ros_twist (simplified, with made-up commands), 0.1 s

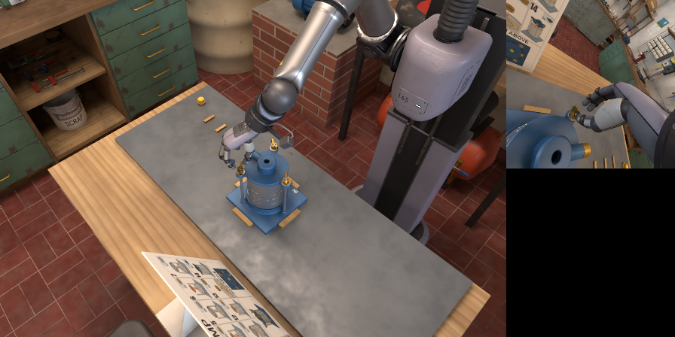R 582 -168 1056, -1 -1 -100, 84 -54 0, 16, tips 13 25 104, 20 54 105, 5 53 105, -8 34 55. Base. Camera 937 292 1755, -41 -47 -78, -73 68 -3

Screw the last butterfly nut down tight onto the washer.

twist: {linear: {x: 0.004, y: 0.011, z: -0.006}, angular: {x: 0.00, y: 0.03, z: 1.97}}
gripper: {position: 0.016}
thumb: {thumb_x: 0.000, thumb_y: 0.000, thumb_z: 0.000}
index: {index_x: 0.000, index_y: 0.000, index_z: 0.000}
middle: {middle_x: 0.000, middle_y: 0.000, middle_z: 0.000}
ring: {ring_x: 0.000, ring_y: 0.000, ring_z: 0.000}
cmd_vel: {linear: {x: 0.000, y: 0.000}, angular: {z: 0.00}}
